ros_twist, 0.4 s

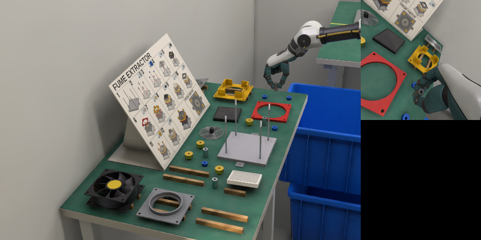R 381 -645 62, 0 0 -100, 98 -21 0, 7, tips 16 35 124, 24 57 126, 6 58 125, -10 42 56, -22 41 51. Base. Camera 483 1024 893, 13 -85 -50, -99 -12 -6

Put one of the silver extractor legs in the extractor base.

twist: {linear: {x: 0.095, y: 0.185, z: 0.093}, angular: {x: 0.01, y: -0.01, z: 0.33}}
gripper: {position: 0.000}
thumb: {thumb_x: 0.000, thumb_y: 0.000, thumb_z: 0.000}
index: {index_x: 0.000, index_y: 0.000, index_z: 0.000}
middle: {middle_x: 0.000, middle_y: 0.000, middle_z: 0.000}
ring: {ring_x: 0.000, ring_y: 0.000, ring_z: 0.000}
little: {little_x: 0.000, little_y: 0.000, little_z: 0.000}
cmd_vel: {linear: {x: 0.000, y: 0.000}, angular: {z: 0.000}}
